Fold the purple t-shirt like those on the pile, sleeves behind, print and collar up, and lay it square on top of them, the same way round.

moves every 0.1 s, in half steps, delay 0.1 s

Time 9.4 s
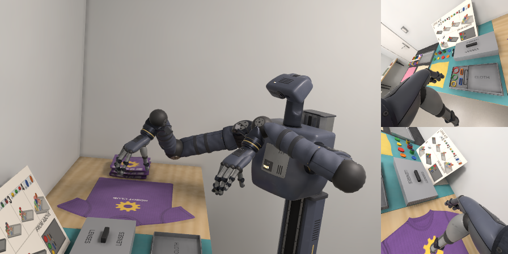C512 R458628659500600500419500441096t515488623i521606624m504606625r487607622l472604602e497625737 L541612587500600500580500559096t515512623i521394624m504394625r487393622l472396602e619583548

B500500418
L500500500 B500500420
B500500423
R500498500 B500500426
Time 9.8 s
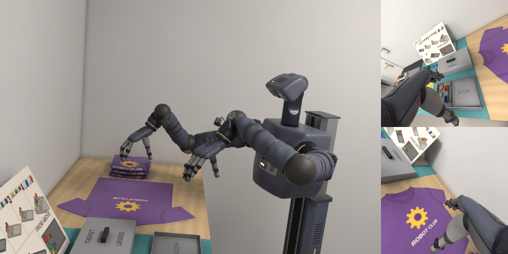C512 R458628703500600500406500465096t515488623i521606624m504606625r487607622l472604602e518625771 L517612613500600500594500535096t515512623i521394624m504394625r487393622l472396602e578583555

B500500431
B500500436
B500500443
B500500449
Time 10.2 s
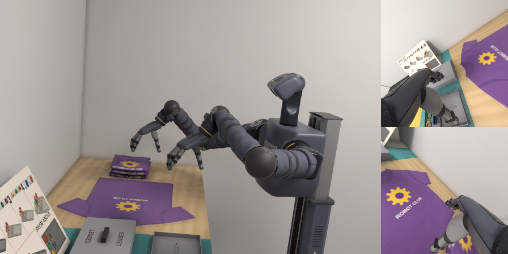C512 R464628732500600500402500482096t515488623i521606624m504606625r487607622l472604602e533625785 L506612632500600500598500518096t515512623i521394624m504394625r487393622l472396602e559583563

R500500497 L503500497 B500500456
B500500462
B500500470
B500500478
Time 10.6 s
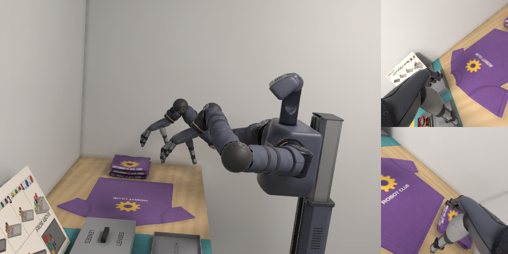C512 R472628753500600500400500496096t515488623i521606624m504606625r487607622l472604602e548625796 L501612648500600500600500504096t515512623i521394624m504394625r487393622l472396602e544583572

R500498497 B500500487
R499498496 L500500497
hold
L500500497
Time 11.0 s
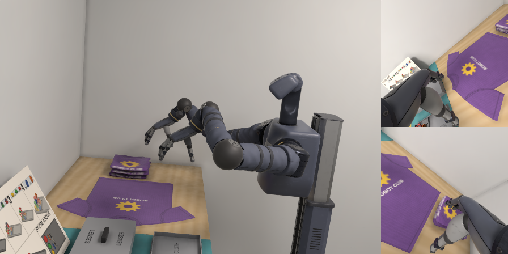C512 R475628759500600500400500501096t515488623i521606624m504606625r487607622l472604602e552625799 L499612653500600500600500500096t515512623i521394624m504394625r487393622l472396602e539583575

hold
hold
R500502500t500504501i500496501m500496500r500496500l500497502 L497504500t500496501i500504501m500504500r500504500l500503502
Rt500512501i500488501m500488500r500488500l500491505 L492510497t500489501i500512501m500512500r500512500l500509505
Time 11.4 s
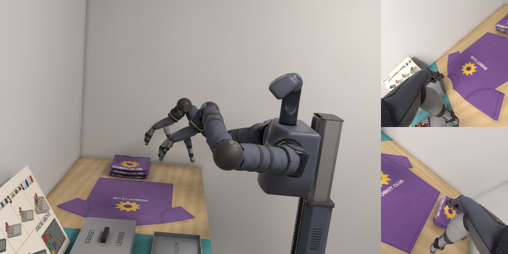C512 R475628759500600500400500501096t515488623i521606624m504606625r487607622l472604602e552625799 L499612653500600500600500500096t515512623i521394624m504394625r487393622l472396602e539583575

R500506497t500511501i500488501m500488500r500488500 L485520495i500512501m500512500r500512500
R500512494t500513500i500488500m500488500r500488500l501491504 L478530494t500487500i500512500m500512500r500512500l501509504
R500520494500498500500t500512500i500489500m500488500r500488500l501490503 L470540495500498500500t500488500i500511500m500512500r500512500l501510503
R500524494t500512500i500489500m500488500r500488500l501491502 L465550492t500487500i500511500m500512500r500512500l501509502
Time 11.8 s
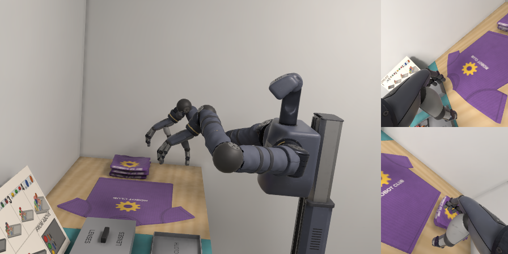C512 R475629759500600500400500501078t515500624i521592626m504594625r488594622l472595607e552626799 L496616652500600500600500500078t515500624i521408626m504406625r488406622l472405607e539586575

R500528494t500505500i500499500m500499500r500494500l500494501 L463558493t500495500i500501500m500501500r500506500l500506501
R500534492t501515499i500494500m500497500r500495500l500495500 L465560492t500485499i500506500m500503500r500505500l500505500
R500538494500498500500t500501500i500499500m500499500 L466562494t500499500i500501500m500501500
R500542494t500512499i500491499m500494499 L469562494501498501500t500488499i500508499m500506499e499526501
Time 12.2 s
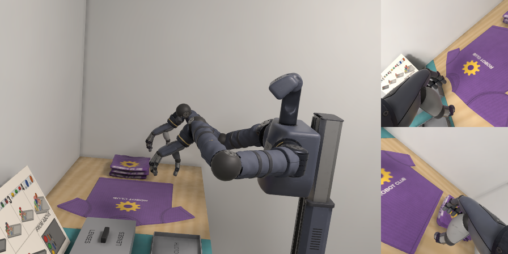C512 R475635757500600500400500500058t515512624i521585626m504586625r488583622l473585609e554629799 L489628651501600500600499501059t515488624i521415626m504414625r488417622l473415609e538593574

R502544496t499496500i500499500m500497500 L472564494t500503500i500501500m500503500e499524499
R502546496m500497500 L475564494m500503500
R500548497 L479566495
R499550496 L480566497
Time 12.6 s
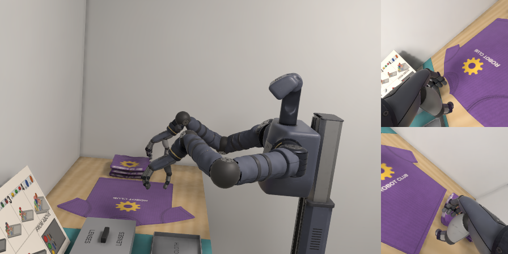C512 R475645756500600500400500499049t515516624i521580625m504581625r488581622l473583609e557633799 L482642649500600500600500501049t515484624i521420625m504419625r488419622l473417609e538599574

R500552497 L483564497
R500554497 L487566498
R501558499 L490564498
R501558499 L493560498e500524506
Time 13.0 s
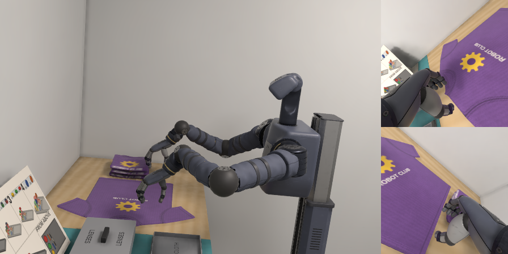C512 R475656755500600500400500499052t515513624i521580626m504580625r488581622l473583609e561637799 L478656649500600500600500501051t515486624i521419626m504420625r488419622l473417609e538606575

R500552500 L496552498e498518507
R500544500 L496542498e498516507
R501530499 L499528499
R501518499 L500516500
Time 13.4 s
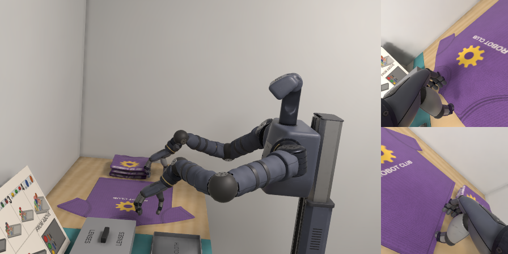C512 R475668755500600500400500499052t515513624i521580626m504580625r488581622l473583609e564641798 L477668649500600500600500501051t515486624i521419626m504420625r488419622l473417609e538610576

hold
R500502500
hold
hold
R500500500 L500500500
